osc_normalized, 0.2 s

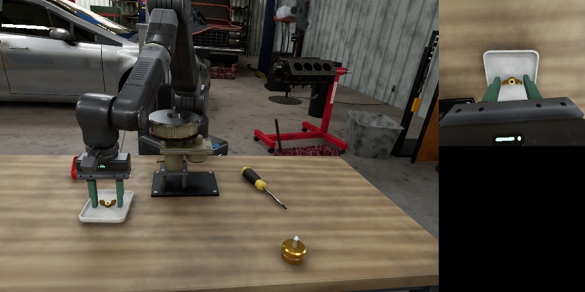R 288 -522 18, 0 0 -100, -68 -73 0, 47. Base. Camera 863 -846 439, -56 73 -39, 77 63 7

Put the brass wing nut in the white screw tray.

[0.000, 0.000, 0.000, 0.000, 0.000, 0.000, 0.06, 0.000, 0.000, 0.000]
